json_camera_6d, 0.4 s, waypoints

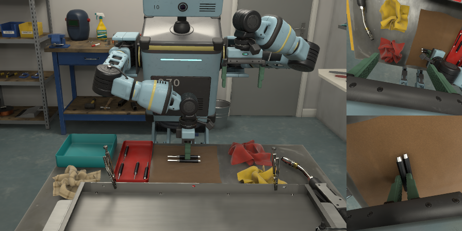R 55 152 1355, 0 93 36, -3 36 -93, 12. L 233 -108 1193, -1 93 36, -100 -2 3, 110. Base. Camera 659, 1 -93 -36
{"right": {"position": [0.055, 0.152, 1.355], "rotation": [1.000, 0.013, -0.023, -0.026, 0.359, -0.933], "gripper": 0.012}, "left": {"position": [0.233, -0.108, 1.193], "rotation": [-0.033, 0.360, -0.932, -0.999, -0.017, 0.029], "gripper": 0.110}, "base": [0.000, 0.000, 0.000]}

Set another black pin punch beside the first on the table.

{"right": {"position": [0.056, 0.152, 1.355], "rotation": [1.000, 0.013, -0.023, -0.026, 0.359, -0.933], "gripper": 0.027}, "left": {"position": [0.233, -0.108, 1.193], "rotation": [-0.033, 0.360, -0.932, -0.999, -0.017, 0.029], "gripper": 0.110}, "base": [0.000, 0.000, 0.000]}
